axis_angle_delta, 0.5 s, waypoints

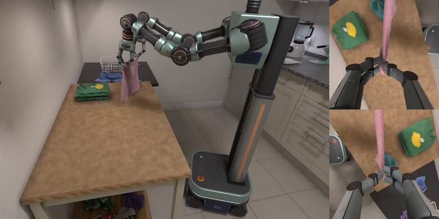R 699 -107 290, 18 10 -98, 98 0 18, 0, tips 0 -10 145, 12 4 147, -12 7 145. L 697 115 290, 17 -11 -98, -99 0 -17, 0, tips 0 3 144, 12 -11 145, -12 -11 147. Base. Camera 298 1155 632, 13 -86 -50, -98 -18 5

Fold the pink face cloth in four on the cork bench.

right position: 0.0 -0.3 -0.1; rotation: 0.99 0.16 0.06 0.1; thumb: 0.0 1.2 -0.6; index: 0.0 -1.2 -0.5; middle: 0.0 -0.3 -0.2
left position: 0.0 -0.3 0.0; rotation: 0.98 -0.01 0.21 0.2; thumb: 0.0 -2.3 -1.5; index: 0.0 1.5 -0.7; middle: 0.0 2.4 -1.2
base: -0.2 1.4 0.3
